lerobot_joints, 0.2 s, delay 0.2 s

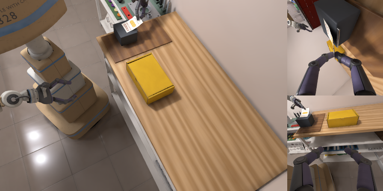R joints 36 44 -55 110 -38 -5 151, 391 -68 129, 28 83 -49, 91 -40 -14, 56, tips 0 -39 146, 0 33 147. L joints 16 82 -70 58 22 78 38, 303 515 117, 44 -80 -41, 21 53 -82, 0, tips 0 4 145, 0 -8 146. Torso joints 585. Base. Camera 883 -195 936, -25 37 -90, 76 65 6
{"right_j1.pos": 36.2, "right_j2.pos": 44.5, "right_j3.pos": -54.9, "right_j4.pos": 109.7, "right_j5.pos": -37.6, "right_j6.pos": -5.3, "right_j7.pos": 150.5, "right_grip.pos": 44, "right_thumb_x.pos": 0.0, "right_thumb_y.pos": -39.3, "right_thumb_z.pos": 146.0, "right_index_x.pos": 0.0, "right_index_y.pos": 33.1, "right_index_z.pos": 146.7, "left_j1.pos": 15.8, "left_j2.pos": 82.4, "left_j3.pos": -69.6, "left_j4.pos": 58.3, "left_j5.pos": 22.0, "left_j6.pos": 77.5, "left_j7.pos": 37.8, "left_grip.pos": 0, "left_thumb_x.pos": 0.0, "left_thumb_y.pos": 4.4, "left_thumb_z.pos": 145.5, "left_index_x.pos": 0.0, "left_index_y.pos": -7.9, "left_index_z.pos": 145.9, "t1.pos": 585.0, "forward.pos": 0.0, "left.pos": 0.0, "turn_left.pos": 0.0}

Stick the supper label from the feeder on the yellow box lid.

{"right_j1.pos": 43.8, "right_j2.pos": 43.8, "right_j3.pos": -55.4, "right_j4.pos": 109.1, "right_j5.pos": -46.6, "right_j6.pos": -3.2, "right_j7.pos": 154.4, "right_grip.pos": 17, "right_thumb_x.pos": 0.0, "right_thumb_y.pos": -19.3, "right_thumb_z.pos": 146.1, "right_index_x.pos": 0.0, "right_index_y.pos": 14.4, "right_index_z.pos": 146.7, "left_j1.pos": 16.8, "left_j2.pos": 93.5, "left_j3.pos": -66.6, "left_j4.pos": 70.6, "left_j5.pos": 22.0, "left_j6.pos": 75.0, "left_j7.pos": 43.1, "left_grip.pos": 0, "left_thumb_x.pos": 0.0, "left_thumb_y.pos": -2.4, "left_thumb_z.pos": 142.4, "left_index_x.pos": 0.0, "left_index_y.pos": 4.5, "left_index_z.pos": 140.9, "t1.pos": 585.1, "forward.pos": 0.0, "left.pos": 0.0, "turn_left.pos": 0.0}
